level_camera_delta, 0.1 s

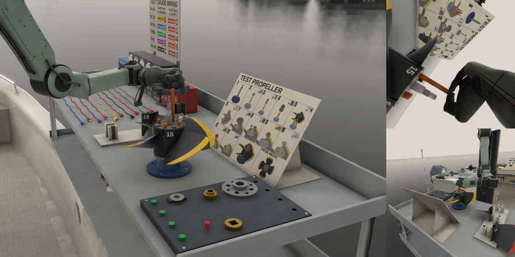R -57 330 1294, 17 0 -99, 98 -7 17, 0, tips 22 42 129, 25 67 131, 8 54 76, -13 52 67. Base. Camera 1466, 0 33 94, 100 -1 0

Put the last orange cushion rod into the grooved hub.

R500505499t501505498i501496498m500500500r500500500 B500500500
